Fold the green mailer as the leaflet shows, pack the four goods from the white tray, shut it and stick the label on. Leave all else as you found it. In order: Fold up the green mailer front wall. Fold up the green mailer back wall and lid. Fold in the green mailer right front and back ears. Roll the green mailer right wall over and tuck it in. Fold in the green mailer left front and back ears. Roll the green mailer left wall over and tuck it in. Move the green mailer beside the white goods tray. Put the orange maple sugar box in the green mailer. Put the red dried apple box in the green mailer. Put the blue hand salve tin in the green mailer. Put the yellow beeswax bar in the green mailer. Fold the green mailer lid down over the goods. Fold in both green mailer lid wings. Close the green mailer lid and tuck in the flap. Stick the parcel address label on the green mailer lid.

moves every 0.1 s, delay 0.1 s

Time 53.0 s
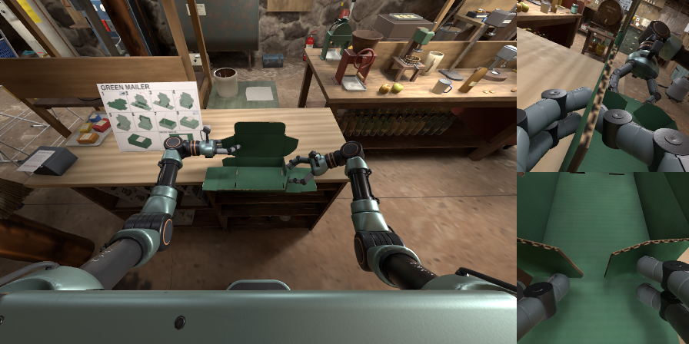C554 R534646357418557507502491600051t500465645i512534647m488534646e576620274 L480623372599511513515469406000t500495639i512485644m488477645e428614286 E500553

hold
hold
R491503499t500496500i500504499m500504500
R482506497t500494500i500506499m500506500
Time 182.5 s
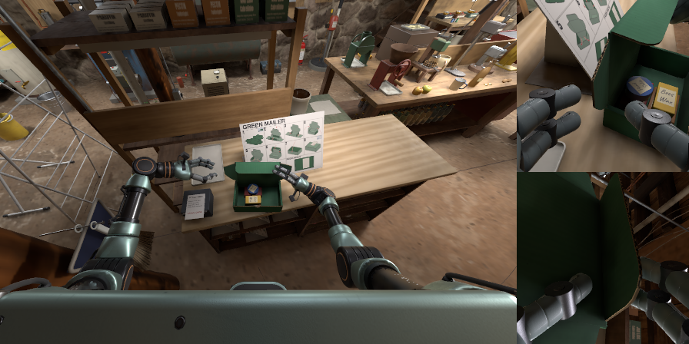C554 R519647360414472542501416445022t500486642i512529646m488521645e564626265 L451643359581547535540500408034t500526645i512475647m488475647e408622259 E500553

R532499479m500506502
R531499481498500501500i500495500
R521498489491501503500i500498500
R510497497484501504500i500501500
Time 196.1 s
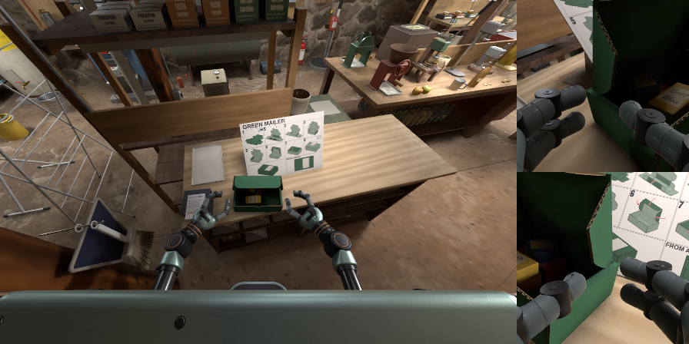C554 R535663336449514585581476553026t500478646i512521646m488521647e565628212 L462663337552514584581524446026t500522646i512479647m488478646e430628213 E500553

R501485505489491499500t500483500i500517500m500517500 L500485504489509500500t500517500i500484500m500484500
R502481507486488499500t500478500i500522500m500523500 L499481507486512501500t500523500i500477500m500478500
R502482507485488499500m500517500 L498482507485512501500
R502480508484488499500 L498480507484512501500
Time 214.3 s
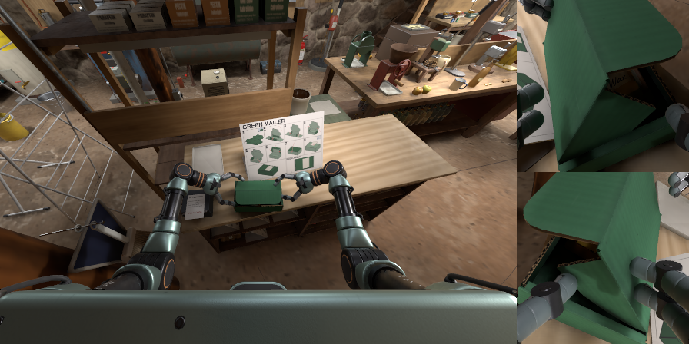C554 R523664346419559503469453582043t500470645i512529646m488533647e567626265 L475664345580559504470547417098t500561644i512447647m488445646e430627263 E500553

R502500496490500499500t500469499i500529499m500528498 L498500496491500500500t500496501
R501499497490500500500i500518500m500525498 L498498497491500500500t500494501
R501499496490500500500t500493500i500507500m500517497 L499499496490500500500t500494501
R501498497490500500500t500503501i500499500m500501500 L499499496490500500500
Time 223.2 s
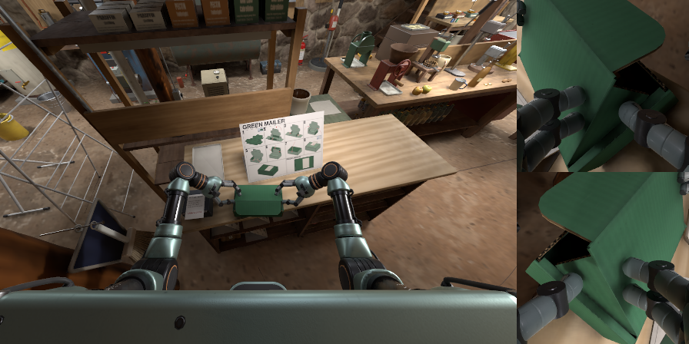C554 R524664338429570499446446565030t500476646i512523647m488523647e564628259 L474664338571570498445554436025t500521644i512479646m488478646e432628260 E500553

Lt500503501
L499500499i500496501m500498501
hold
hold
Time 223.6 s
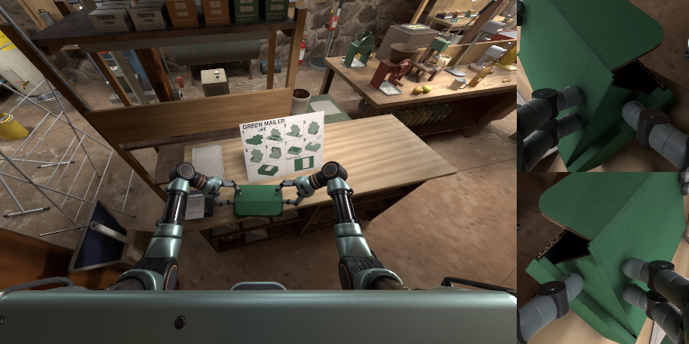C554 R524664338429570499446446564030t500476646i512523647m488523647e564628259 L474664338571570498445554436031t500524645i512477647m488476646e432628260 E500553

L500499500i500501500
L500499501
Lm500501500
hold
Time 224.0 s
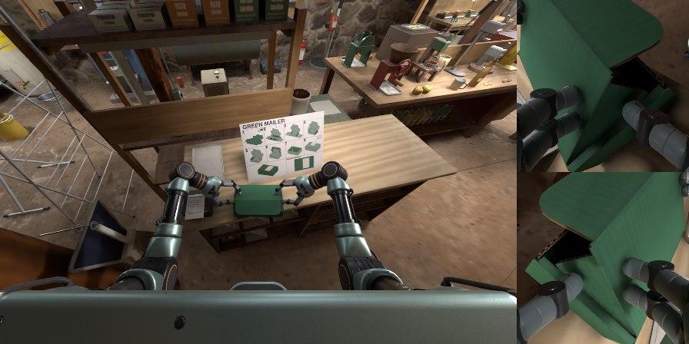C554 R524664338429570499446446564030t500476646i512523647m488523647e564628259 L474664339571570498445554436032t500524645i512476647m488475647e432628260 E500553

L500499499
hold
R500500499499500500500 Lm500502499
R500502498495500500500 L500502498495500500500
R500504498490500500500 L500505497490500500500
R500505498486500500500m500500499 L500506497486500500500
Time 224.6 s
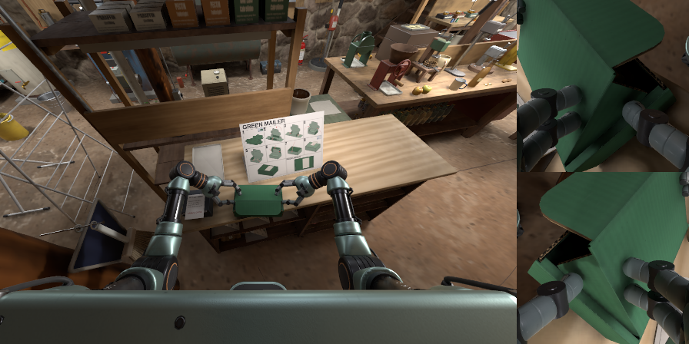C554 R524665338429570496446449567031t500476646i512523647m488524647e564628260 L474665339571570495445551434031t500524645i512476647m488475647e432628261 E500553

R500505499484500500500m500499499 L500505499484500500500
R500505500483500499500 L500505500483500500500m500503499
R500505500483500499500 L500505500482500501500
R500502499489500500500m500499500 L500503499488500501500m500503500
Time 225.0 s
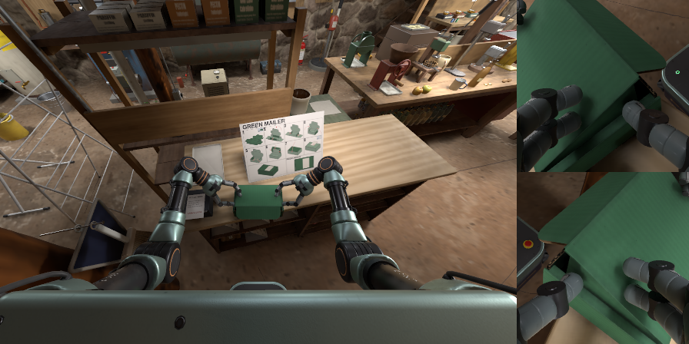C554 R524667338428568482446463576031t500476646i512523647m488524646e564624268 L474667338571567481445537425031t500524645i512476647m488476646e433624269 E500553

R499500499495500500500
hold
hold
hold
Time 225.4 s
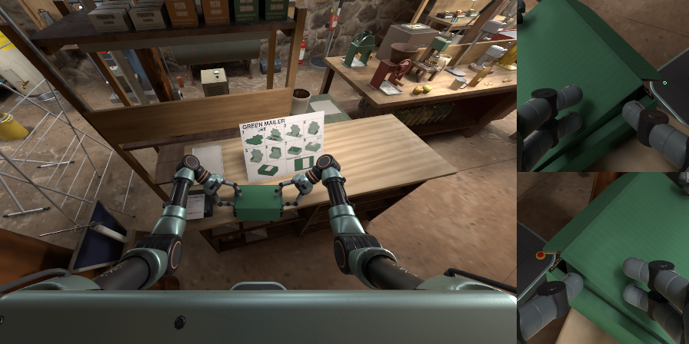C554 R524668337429565475446472579030t500476646i512523647m488523646e563622272 L473667338571566474445528421031t500524645i512476647m488476647e434622273 E500553

R500499499
R500498499t500491500i500509500m500508501 L500498499t500509500i500492500m500494500
R501495499t500483500i500517500m500517501 L500496499499500500500t500517500i500483500m500483500
R501493498497500500500t500480500i500520500m500520500 L500493498497500500500t500520500i500480499m500474499
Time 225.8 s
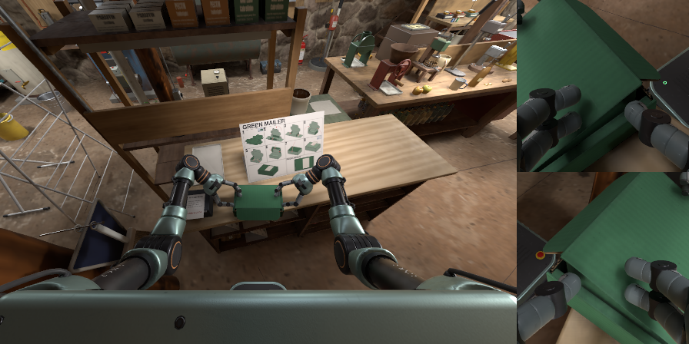C554 R524667337429566475446472579039t500471646i512527647m488527647e563622272 L473667338571566474445528421038t500529645i512473647m488474647e434623273 E500553

R500491497492501500500 L500491498492499499500m500475498
R500490497489503501500 L500490497489497499500i500492500m500483498
R500490497487505501500m500504500 L499490497487495499500i500497500m500498500
R500490496487507502500 L500490496487493499500m500505501
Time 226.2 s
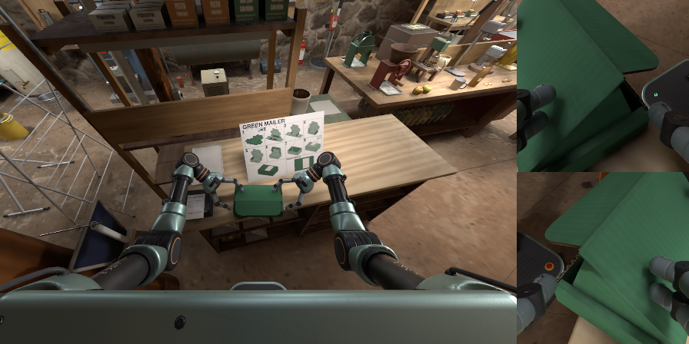C554 R524664337428563471448479583072t500455646i512544647m488544646e563621274 L473664337572562469447521418075t500545645i512456646m488449645e433621275 E500553

R499491495487509501500m500501500 L500490496487491499500m500507501
R499492494487510501500 L501491495487490499500
R498491495487511501500 L502492494488489499500
R497492495488513500500m500499500 L504493494489487499500
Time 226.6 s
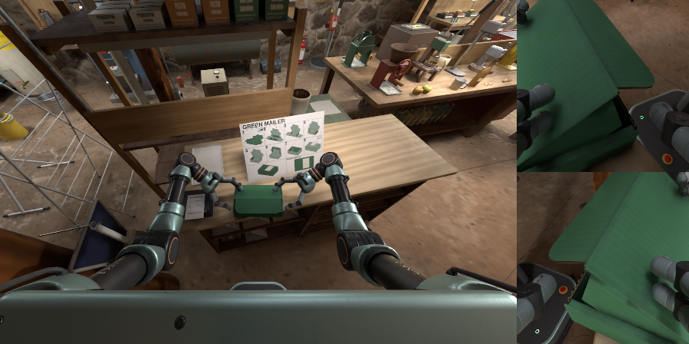C554 R524660335422554469461497592074t500454646i512545647m488546647e565621274 L474660336577555467459503409074t500546645i512455647m488454646e432621275 E500553

R495494495490515500500 L505494494490485500500
R493496493492516499500m500499500 L507495494491484501500
R492496493495517499500 L508496493494483501500m500502501
R491497493498518499500m500499500 L509498493497482502500
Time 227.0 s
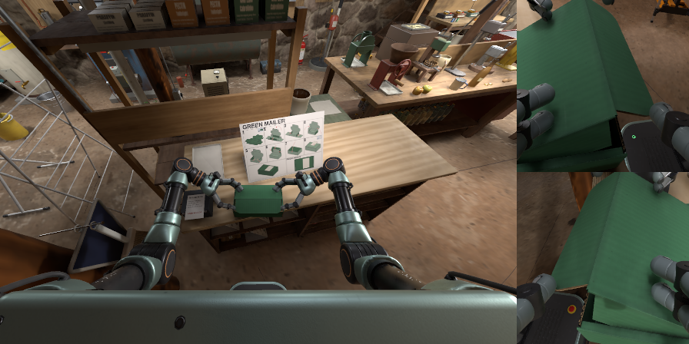C554 R522658334417551477478509597074t500454646i512545647m488546647e566624267 L476658334582551476477491403074t500546645i512455647m488454646e430624268 E500553

R491498493499518499500 L510499493499482502500m500503501
R490499494500518498500 L510499493501482502500
R490500495502517498500 L510500495502483501500m500504500
R491501496504516499500 L510501497503484501500m500504500
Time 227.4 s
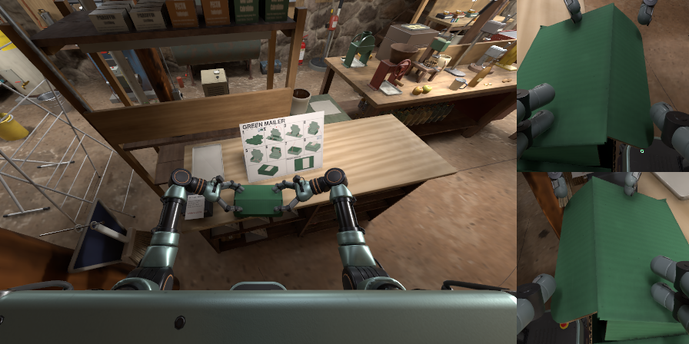C554 R518658332415553498504511599074t500454646i512545647m488546647e566629254 L480657333584554497503489401075t500546645i512455647m488453647e430629255 E500553

R491501498505515499500 L509502498505485501500m500504500
R494501499505512499500 L506502498505489501500m500504500
R497501499503506500500 L503501499503494500500
hold
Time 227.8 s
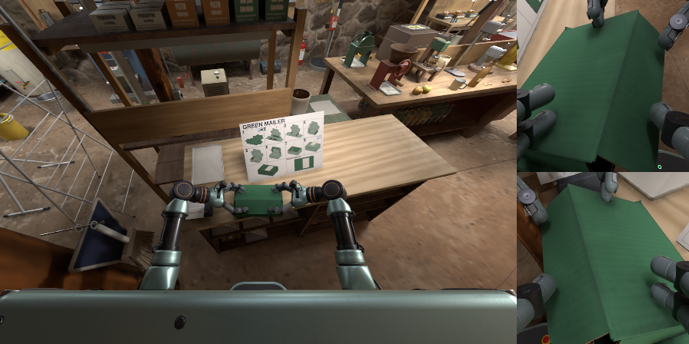C554 R514658332418554520527505596074t500454646i512545647m488545647e562632242 L483658333582554519525496403074t500546645i512455647m488455647e434632243 E500553

hold
hold
R500501499505500500500t500508500i500492500m500492500 L500501499505500500500t500492500i500508500m500508500
R500503499511500500500t500512500i500488500m500488500 L501503498510500500500t500488500i500512500m500512500
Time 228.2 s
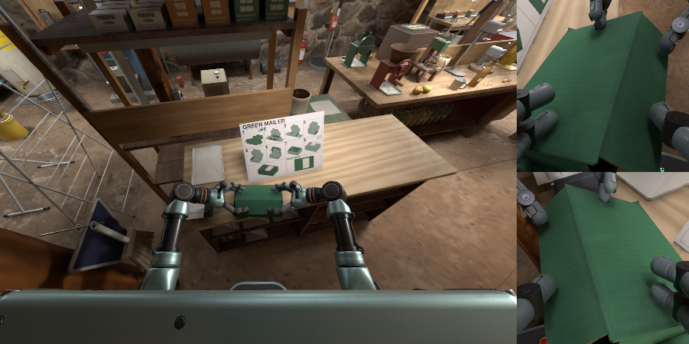C554 R514659332418554520527504596073t500454646i512544647m488545647e562632241 L483658333582554520525496403072t500546645i512455647m488457647e434632242 E500553

R500504499513500500500t500512500i500488500m500488500 L501505498513500500500t500488500i500512500m500511500
R500504499513500500500t500502500i500498500m500498500 L501505499513500500500t500498500i500502500m500503500
R500504500512500500500t500503499i500499499m500498499 L500505500512500500500t500498499i500501499m500503499
R500505500511500500500 L500504500511500500500
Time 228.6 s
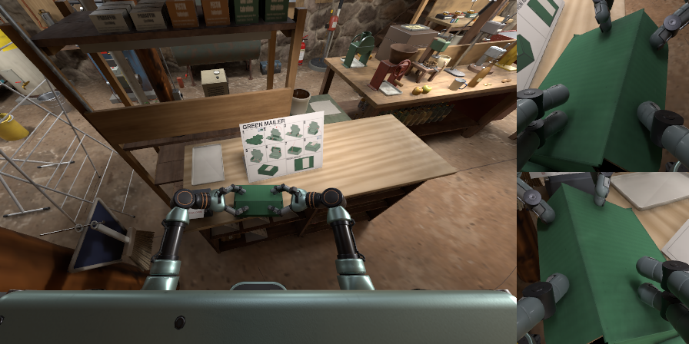C554 R514660333418549530526486596054t500464646i512534647m488536647e562632237 L483660333582550529525514404054t500536646i512465647m488465647e434632238 E500553

R499504500512500500500t500507499i500495499m500495499 L501504500512500500500t500493499i500505499m500506499
R499504500512501500500m500496500 L501503500512500500500i500504500
R500502499508501500500i500496500m500496500 L500502500508500500500
R500500499504500500500t500504499i500496500m500496500 Lt500495500i500503500m500505500
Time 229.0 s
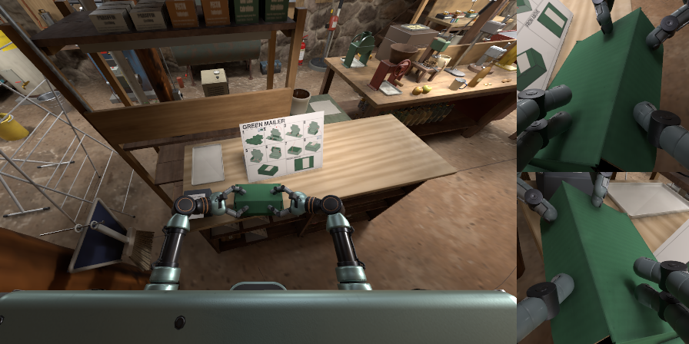C554 R514662333418545537527473593046t500469645i512531646m488532646e561632233 L484662334582545535525527407047t500533645i512468646m488468646e435632233 E500553

Rt500504500m500496500 Li500503500
Rt500504500i500497500m500496500 Li500503500m500505500
Rt500504500i500497500m500496500 Lt500495499i500503500
L500499499t500495499m500505499
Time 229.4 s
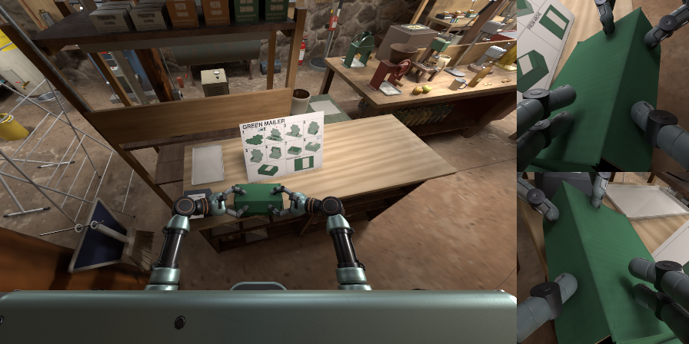C554 R514662334418543538527470592040t500471645i512527646m488530646e561632232 L484662334582544537525530408043t500531645i512472646m488470646e434632233 E500553

hold
Rt500502500 Lt500497500m500504500
R500500499501500500500t500501500i500501500m500498500 L500500499501500500500t500499500i500499500m500503500
R499501500505500500500 L500501500506500500500
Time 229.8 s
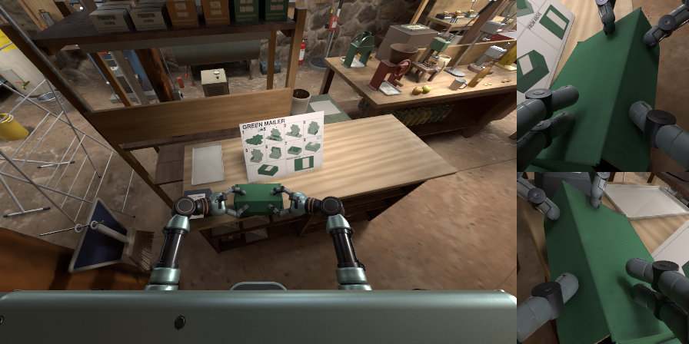C554 R514662334418543538526470591038t500472645i512525646m488529646e561632232 L484662334582544537525530408041t500530645i512473646m488471647e434632233 E500553

R499502500509500500500 L501502500510500500500i500498501m500502500
R499502501511500500500t500501500i500501501m500499500 L501502500511500500500t500499500
R499502501512500500500t500500501 L501502501512500500500
R499503500512500500500 L501503501512500500500
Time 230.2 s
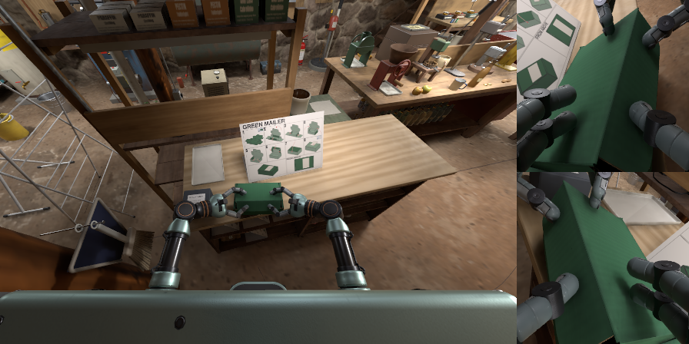C554 R514663334418540542526460588038t500472645i512527646m488528646e561632230 L484663334582539541525540412041t500529645i512472647m488472647e435632231 E500553

R499503499511500500500t500498500i500501500 L501503500511500500500t500501500i500499500m500499500
R499501499507500500500t500495500i500504500m500503500 L501502499507500500500t500504501i500498500m500497500
R499501500t500495499
Rt500497500m500502500
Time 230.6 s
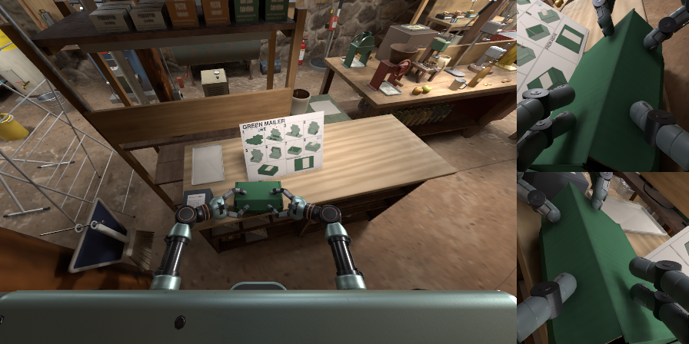C554 R514664334418533547526448581041t500470646i512528647m488529646e561632228 L484664335582533546525552418042t500530645i512471647m488471647e435632229 E500553

Lt500502500
R500499499
Rt500501500
hold
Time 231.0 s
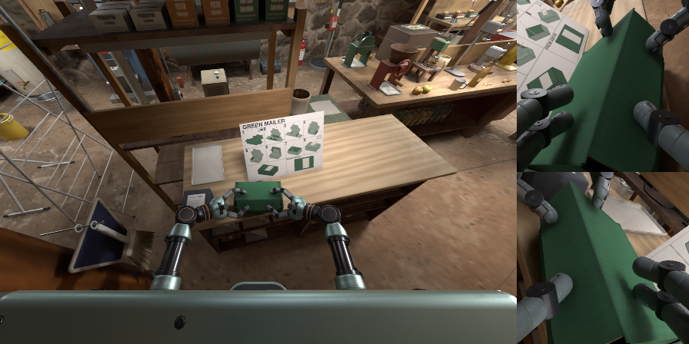C554 R513664335418533548526448581046t500467646i512531647m488531646e560632228 L484664335582533546525552419047t500533646i512470647m488469647e435632229 E500553

R500499499501500500500
hold
hold
R501497500496499500500t500498500i500503500m500503500 L501498499497499500500t500502500i500497500m500497500
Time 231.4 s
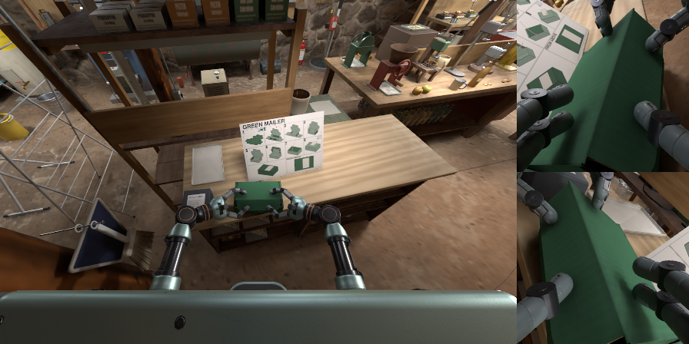C554 R513664334418533548526447581046t500468646i512531647m488531646e560632228 L484664335582533546525552419047t500533646i512470647m488469647e435632229 E500553

R502495501492498500500t500495500i500505500m500505500 L502496499493498500500t500505499i500494500m500495500
R502494503490499500500t500494500 L501495501490498500500t500506499i500495500m500495500
R501496503489500500500t500496500 L500495503489499499500
R501496504489500500500 L500495504489500499500t500500501
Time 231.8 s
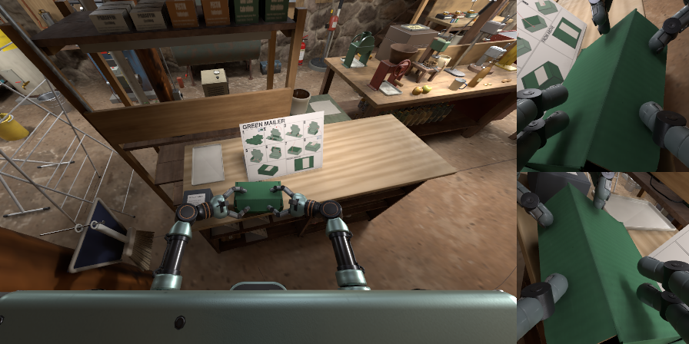C554 R514663335418537543525455586054t500464646i512535647m488534646e561632231 L485663335581537545527545415055t500537645i512465647m488466647e436632229 E500553

R500494504489500500500 L499494504489500500500t500498501
R500493505488500499500 L499493505488500500500
R500492506486500499500 L499492506486500500500
R501492505488500500500t500501500 L500493506488500500500
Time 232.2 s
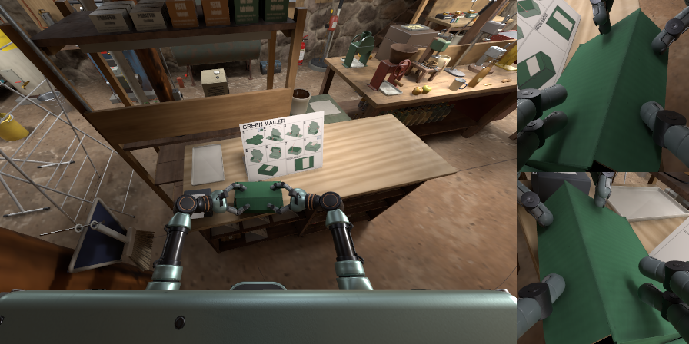C554 R514661337418545536525472593057t500461646i512536647m488535646e562632236 L484661337582544537527528408057t500538646i512464647m488464647e436632235 E500553

R500494504492500500500 L500494504492500500500
R500496502496500500500 L500495502496500500500t500498499
R500498499498500500500t500501500
R500499498
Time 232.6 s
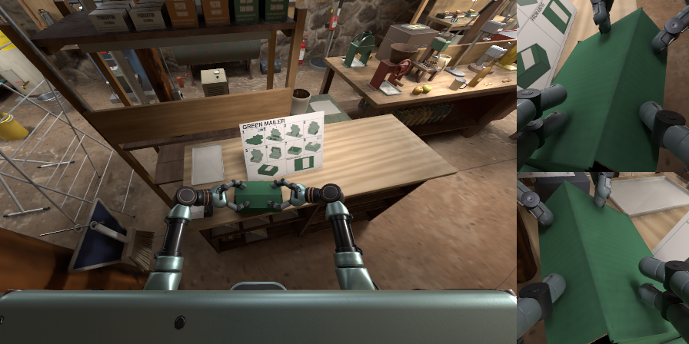C554 R514659339418548531525482595056t500462646i512536647m488535646e562632241 L484659338581548532527518405056t500537646i512464647m488464647e436632239 E500553

Rt500501500 L500499498500500500500
hold
hold
R500498501498500500500i500496500m500496500 L500499501497501500500t500496500i500504500m500504500
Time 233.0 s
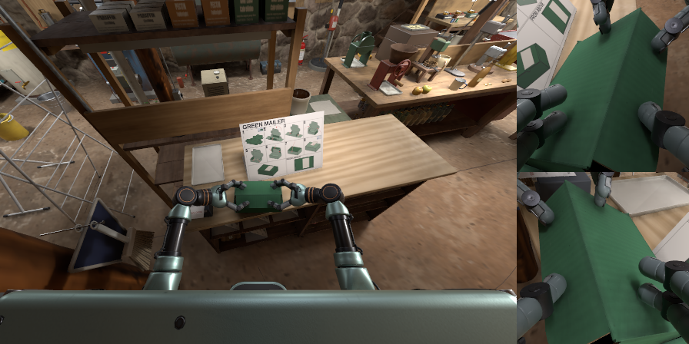C554 R514659339418548531525483595056t500462646i512536647m488535646e562632241 L484659338581548532527518405055t500536645i512464647m488464647e436632240 E500553

R499498502496500500500i500489500m500489500 L500498502495501500500i500511500m500511500
R499499501500500500500t500504500i500497500m500498500 L500499502500500500500t500496500i500503500m500504500
R499500500505500500500t500509499i500496499m500497500 L500500501506500500500t500496499i500501499m500502499
R499500498509500500500 L501500499509500500500t500492499i500502499m500503499
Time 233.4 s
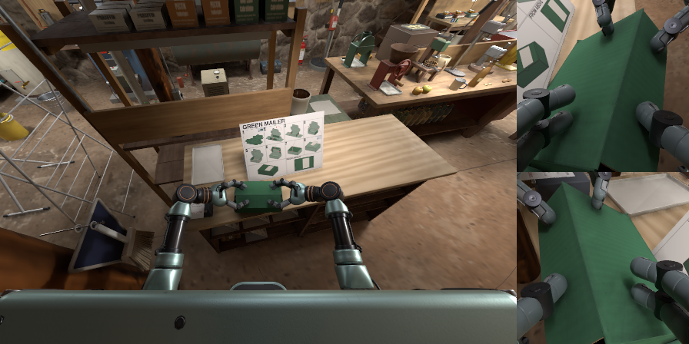C554 R514659339418549530525484595049t500464646i512530647m488530646e561632242 L484659339582549531527516405048t500535645i512470647m488469647e436632241 E500553

R499500499510500500500t500508499i500497500m500497500 L501500499510500500500
R499500499510500500500i500497500m500495499 L501500499510500500500m500504500
R499500500510500500500t500504500i500497500m500494499 L501500500510500500500t500496500i500503500m500505500
R499501499510500500500t500505499i500497499 L501501499510500500500i500503500m500505499
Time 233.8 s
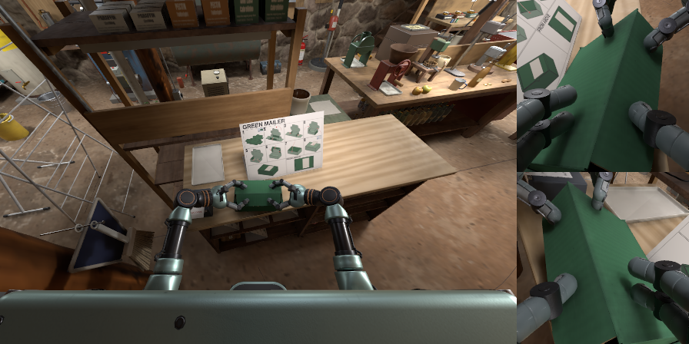C554 R514659340418545535525472593040t500471645i512527646m488529646e561632240 L484659339582545537526528408041t500529645i512472646m488470646e436632239 E500553

R500501499510500500500i500497499 L501501499510500500500t500496500i500503500m500505499
R500501499t500505499i500497500m500497500 L501501499t500496500i500503500
R500501500m500496500 L500502500m500504500
Ri500498500m500495499 L500501500t500496500i500502500m500504500
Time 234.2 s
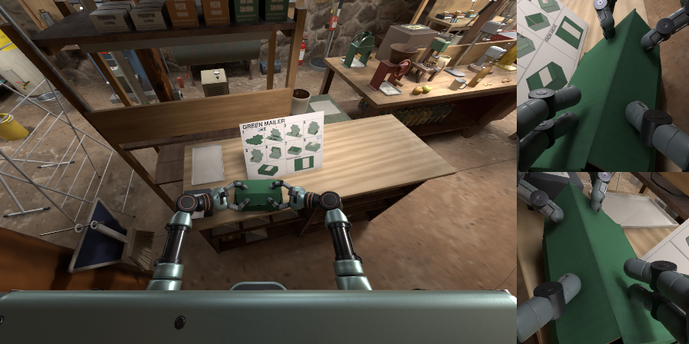C554 R513659340418540541525461589034t500474644i512524645m488527646e561632237 L485659339582540542526539412035t500526645i512475646m488473646e436632236 E500553

Rt500505499i500497499m500494499 Lt500495499i500503500m500506500
Rt500506499i500496499m500493499 Lt500494498i500503499m500506499
Rt500507499 Lt500493498i500504499m500507499
R500500499t500507499i500496500m500492499 Lt500492498i500504499m500508498
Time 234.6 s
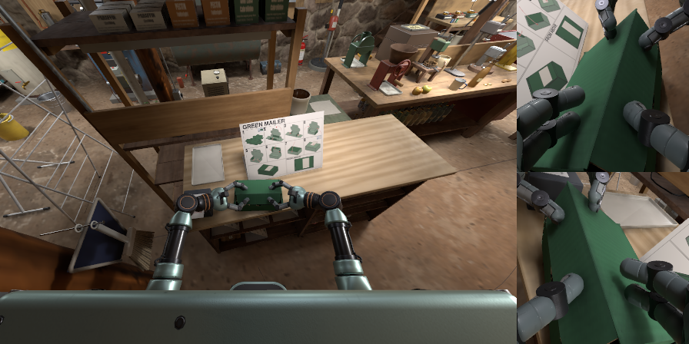C554 R513660340418540541525461589028t500477644i512520645m488524646e561632237 L485660340582540542526539412030t500524645i512479645m488475646e436632236 E500553

Lt500494499
Rt500504499m500494499 Lt500497499i500501500m500506499
Rt500502500i500500501m500495499 Lt500499500i500499501m500504500
Rt500501500i500502501 Li500498501m500505499
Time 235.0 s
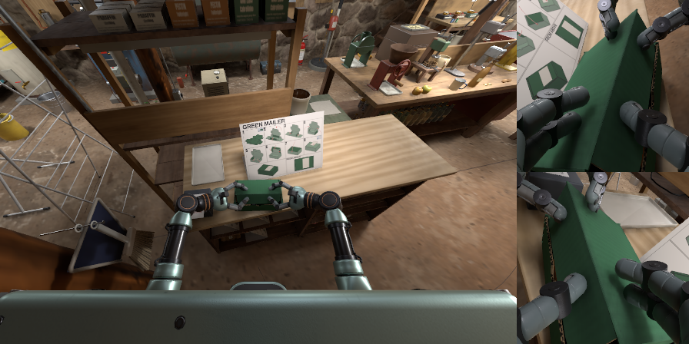C554 R513660340418540541525461589025t500478645i512517645m488524647e561632237 L485660340582540542526539412027t500522644i512481645m488476646e436632236 E500553

R499500500501500501500t500504499i500499500m500493498 L500500500501500500500t500494499i500502500m500508498
R499500501502500501500i500499500 L501500501502499500500t500488497i500507498m500512497
R499500501506500500500m500493499 L501500501506499500500t500488496m500512497
R499500501509500500500 L501500501509500500500t500488496i500506498m500513497
R499500500508500500500t500503500m500496500 L501500500508500500500t500493498i500502500m500510498
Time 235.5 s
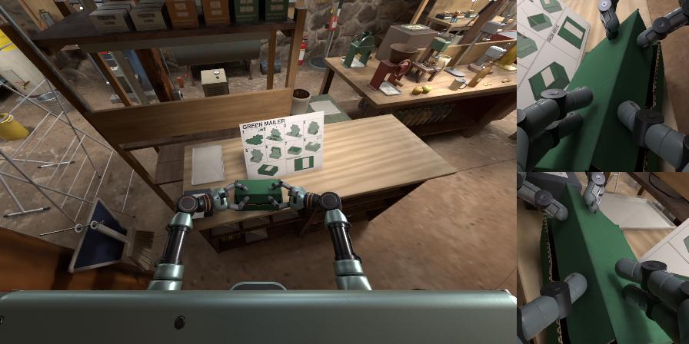C554 R513660340418538542525458587023t500479645i512517646m488522646e561632236 L485660340581538544527542413021t500519644i512486644m488477646e436632235 E500553

R499500500503500500500t500501500i500501500 L500500500t500496499i500498501m500507498
L500500500500500500500t500499500i500496502m500505499
Rt500499500m500498499 Lt500501501i500495502m500504500
Ri500501500 Lm500503499
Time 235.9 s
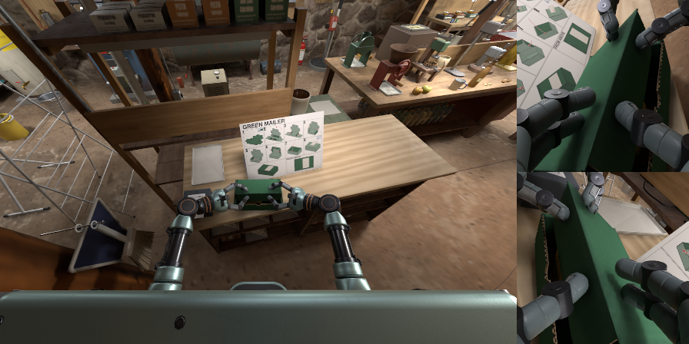C554 R513660341418535544525452584023t500480645i512518646m488521647e561632236 L485660340581535546527548416019t500519644i512486645m488478646e436632234 E500553

Rm500498500 Lt500501501i500497501
Ri500501501 Lm500502499
Rm500499500 Li500498500
Lm500502500
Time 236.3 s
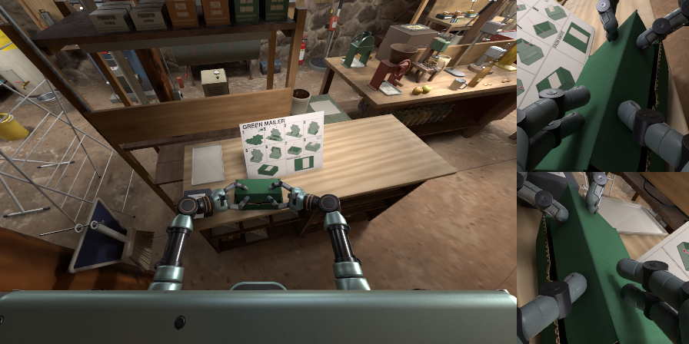C554 R513660341418536544525452584024t500479645i512519646m488521647e561632236 L485660340582535546526548416024t500521645i512482646m488478646e436632234 E500553

hold
Lt500501500i500499500m500502500
Rt500500501
R500501499502500500500 L501501499502500500500
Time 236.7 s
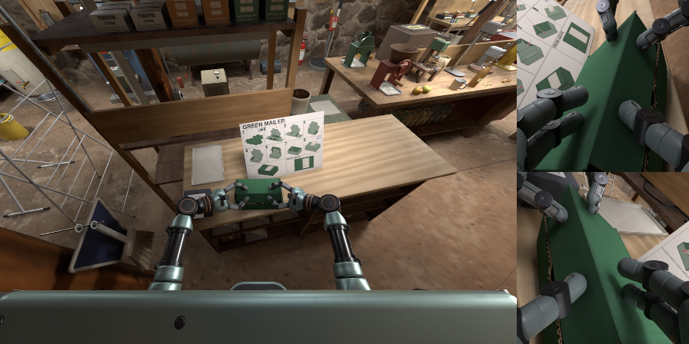C554 R513660341418536544525452584025t500479645i512519647m488522647e561632236 L485660340582535546526548416025t500521646i512481646m488478647e436632234 E500553

R500505497505500500500i500501500 L501505497505500500500
R500509495508500500500 L500509495508500500500
R500510494510500501500 L500510495510499500500t500499500
R500511495511500501500 L500511495511499500500
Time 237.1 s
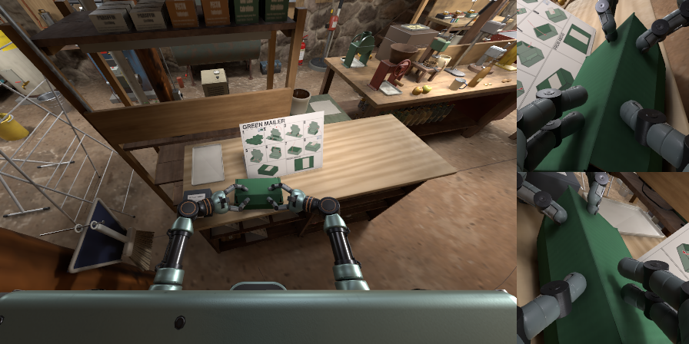C554 R513662340418533546525447581025t500478646i512520647m488521647e560632234 L485662339582533548526553419026t500522645i512480646m488478647e437632232 E500553

R501512496511500500500 L500512496511500500500
R501510497509501500500 L500510497510500501500
R500505498505501500500 L500505499
R500501499502500500500i500499500m500498500
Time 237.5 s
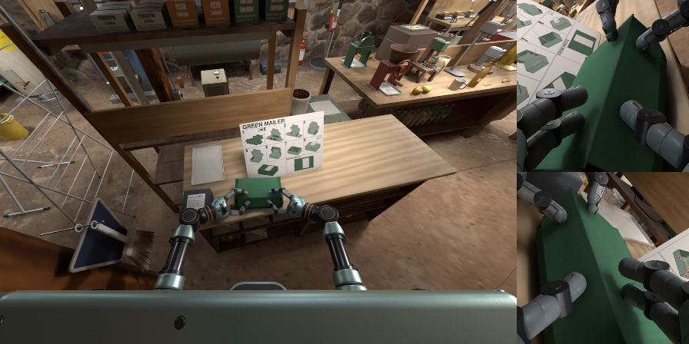C554 R513666339418525551525436572025t500478646i512520647m488521647e561632232 L485666338581525552526564428026t500522646i512480646m488478647e437632231 E500553

hold
Lm500501500
R500498500497500500500i500501500m500499500 L496497498
R501496502490499500500t500493500i500508500m500507500 L487492493
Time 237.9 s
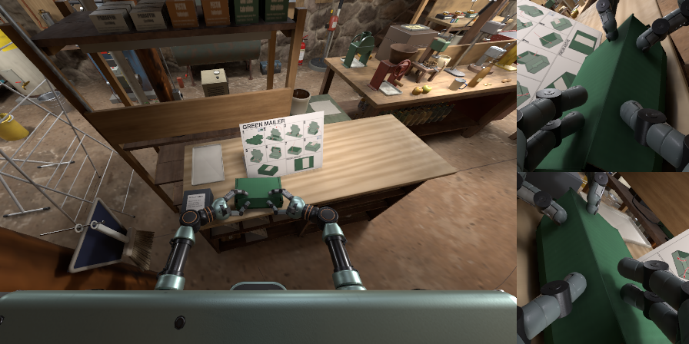C554 R513667338418524551525435571025t500478646i512519647m488521647e560632232 L485667338581525553526565429026t500522646i512480646m488478647e437632230 E500553

R501494504484498499500t500483500i500518500m500516500 L476487490499500500500i500499500
R500492504483499499500t500480500i500521500m500520500 L468484492494502501500t500501500i500498501m500500499
R499491502483500499500t500483499 L464486499488503503500
R499494501489500499500t500488499 L475492503490502504500m500499500
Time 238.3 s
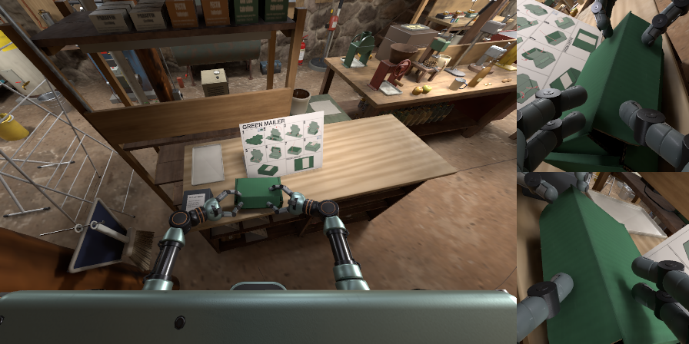C554 R513665340417533545524449583052t500464646i512534647m488534647e561632235 L476663335581527551525563427025t500522646i512480646m488479647e428631227 E500553

Rt500494499 L490497502495501502500
R501499499499500500500t500501500
hold
hold
